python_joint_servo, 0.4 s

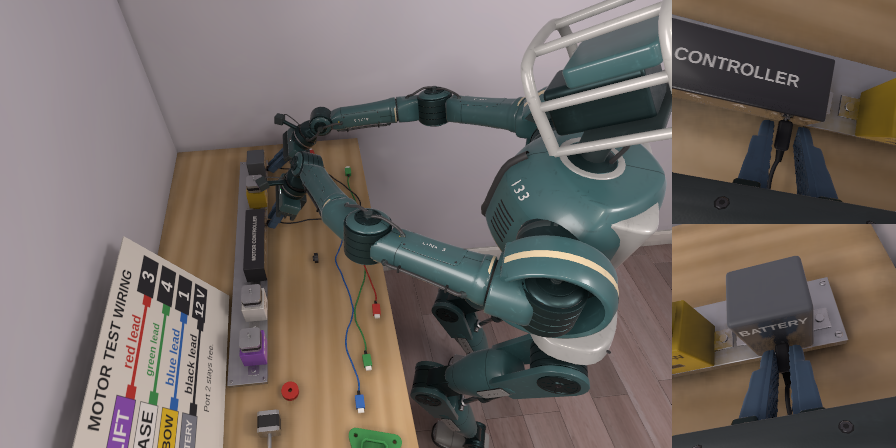R joints 71 21 -78 42 -98 35 -11, 749 -170 45, 64 32 -70, 45 -89 0, 12. L joints 84 -6 -104 42 -114 70 84, 658 19 48, 45 22 -87, 45 -89 1, 20. Torso joints 363. Base. Camera 220 655 936, 24 -59 -77, -94 -35 -2
right.servo_j([1.241, 0.362, -1.353, 0.728, -1.719, 0.618, -0.186])
right.gripper.move(0.012)
left.servo_j([1.458, -0.107, -1.824, 0.726, -1.997, 1.218, 1.459])
left.gripper.move(0.020)
torso.move(0.363)
base.move(0.000, 0.000, 0.000)

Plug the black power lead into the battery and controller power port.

right.servo_j([1.240, 0.367, -1.354, 0.739, -1.718, 0.622, -0.185])
right.gripper.move(0.000)
left.servo_j([1.461, -0.096, -1.821, 0.746, -1.995, 1.221, 1.467])
left.gripper.move(0.000)
